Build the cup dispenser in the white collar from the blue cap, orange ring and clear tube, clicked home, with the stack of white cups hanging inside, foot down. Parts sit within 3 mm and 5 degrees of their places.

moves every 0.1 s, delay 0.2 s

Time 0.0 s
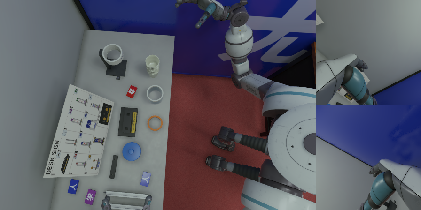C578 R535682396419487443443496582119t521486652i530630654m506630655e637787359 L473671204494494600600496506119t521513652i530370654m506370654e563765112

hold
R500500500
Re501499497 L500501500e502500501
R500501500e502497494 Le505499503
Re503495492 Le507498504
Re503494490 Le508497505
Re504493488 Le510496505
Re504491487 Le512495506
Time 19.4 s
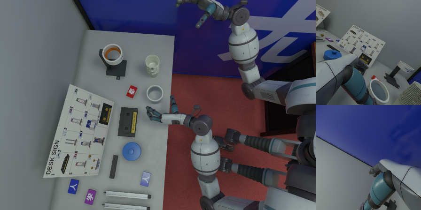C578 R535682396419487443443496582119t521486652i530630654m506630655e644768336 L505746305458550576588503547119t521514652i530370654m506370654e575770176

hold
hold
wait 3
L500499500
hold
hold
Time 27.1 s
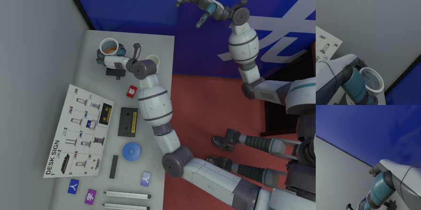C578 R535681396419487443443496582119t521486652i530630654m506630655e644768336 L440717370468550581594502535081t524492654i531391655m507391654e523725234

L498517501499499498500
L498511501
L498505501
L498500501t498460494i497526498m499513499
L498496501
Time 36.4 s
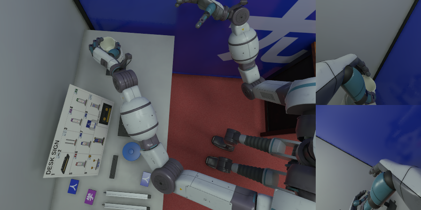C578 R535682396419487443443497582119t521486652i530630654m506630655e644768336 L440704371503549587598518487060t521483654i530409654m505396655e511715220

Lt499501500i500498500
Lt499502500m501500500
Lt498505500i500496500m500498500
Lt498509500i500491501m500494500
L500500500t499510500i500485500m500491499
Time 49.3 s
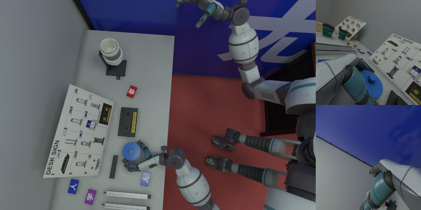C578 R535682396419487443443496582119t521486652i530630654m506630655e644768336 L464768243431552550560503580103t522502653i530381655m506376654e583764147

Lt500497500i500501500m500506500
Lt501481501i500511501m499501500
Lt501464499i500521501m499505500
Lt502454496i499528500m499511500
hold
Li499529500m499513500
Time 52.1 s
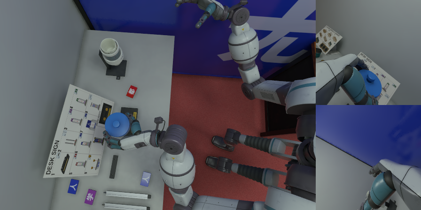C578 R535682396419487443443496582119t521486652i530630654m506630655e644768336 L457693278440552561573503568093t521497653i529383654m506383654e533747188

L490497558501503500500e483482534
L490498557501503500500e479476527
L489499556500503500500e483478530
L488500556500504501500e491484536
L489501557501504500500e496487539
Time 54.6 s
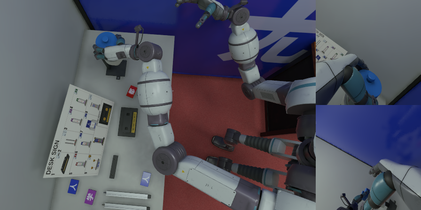C578 R535682396419487443443497582119t521486652i530630654m506630655e644768336 L440702371453552571584503554093t521497653i529383654m506383654e512704239

L500506499
L500506499
L500504500
hold
L500501500
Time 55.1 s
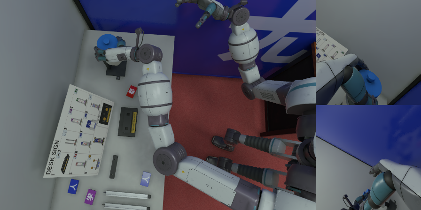C578 R535682396419487443443497582119t521486652i530630654m506630655e644768336 L440705371453552571584503554093t521497653i529383654m506383654e513706239

hold
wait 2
L499508500
L499514500
L500515500
hold
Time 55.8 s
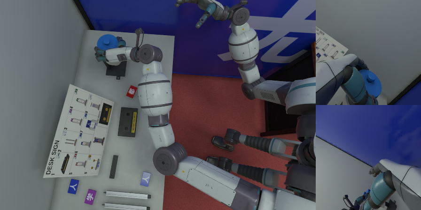C578 R535682396419487443443496582119t521486652i530630654m506630655e644768336 L440706371453552571584503554093t522497653i530383654m506383654e513706238

L498509501e499499500
L498504501
L498499501
L498496501t500458496i498528500m500512500
hold
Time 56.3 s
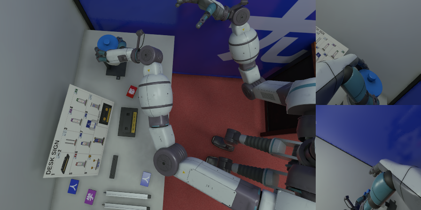C578 R535682396419487443443496582119t521486652i530630654m506630655e644768335 L441706371453552571584503553093t524497653i531383654m506383654e513706238

L499497500
L499498500500500500500
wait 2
L499499500t502478500i500514501m500506500
L499500500t500499500i500500501m500501500
L500500499t500501500i500499500m500499500
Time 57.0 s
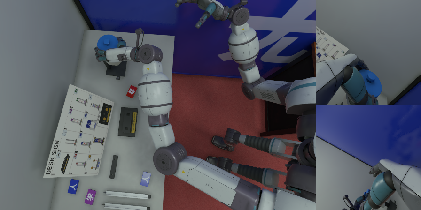C578 R535682396419487443443496582119t521486652i530630654m506630655e644768336 L441706371453552571584502554094t522498653i529383654m505383654e513706239

L501499498
L505494492t500499500i500499500m500499500
L510487485t500499500m500498500
L516480476t500504500i500496500m500495500e491501478
L520476470t500510500i500493500m500492500e489501474
L522477465t500511500m500490500e490503471
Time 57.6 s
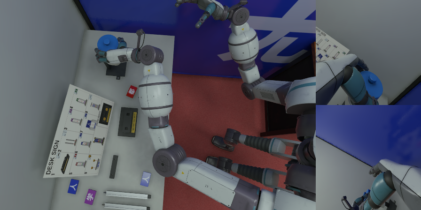C578 R535682396419487443443497582119t521486652i530630654m506630655e644768336 L443703367453552571584503554099t522500653i529380655m505381654e511707233

L525481463t500509498i500495499e493506470
L525485463e494507470
L525490464e496508471
L520496471t500501500e498508477
L514497479e499505483
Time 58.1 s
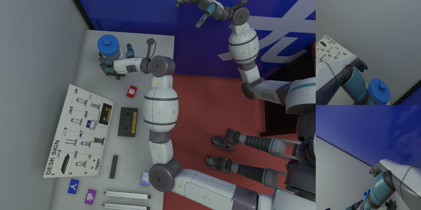C578 R535682396419487443443496582119t521486652i530630654m506630655e644768336 L455692349453552571584503554119t522513652i530371654m505370655e507710218

L508500489
hold
hold
hold
hold
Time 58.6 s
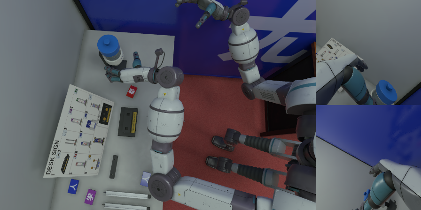C578 R535682396419487443443496582119t521486652i530630654m506630655e644768336 L460692341453552571584503554119t522514652i530371654m505370655e507712213

hold
hold
hold
hold
hold
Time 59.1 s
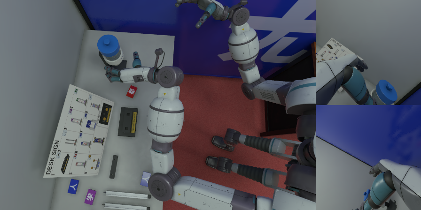C578 R535682396419487443443496582119t521486652i530630654m506630655e644768336 L460692341453552571584503554119t522514652i530371654m505370655e507712213

hold
hold
hold
hold
hold
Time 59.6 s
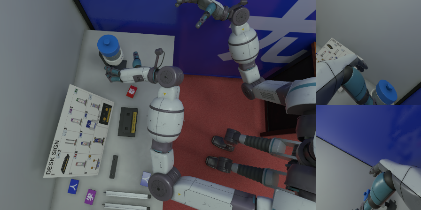C578 R535682396419487443443496582119t521486652i530630654m506630655e644768336 L460692341453552571584503554119t522514652i530371654m505370655e507712213

done
